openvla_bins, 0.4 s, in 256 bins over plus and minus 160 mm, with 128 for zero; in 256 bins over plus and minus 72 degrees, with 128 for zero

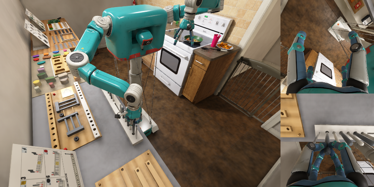R -37 156 714, -4 73 69, 22 -66 71, 11, tips 0 -12 122, 12 0 122, 0 12 122, -12 0 122. L 275 -335 823, -3 72 69, -83 37 -42, 126, tips 0 73 123, 73 0 123, 0 -73 123, -73 0 123. Base. Camera 764, 3 -72 -69

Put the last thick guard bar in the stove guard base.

127 140 137 129 129 127 0 128 128 128 128 128 128 128 128 128 128 128 128 128 128 128 128 128 128 255 128 128 128 128 128 128 128 128 128 128 128 128 128 128 128
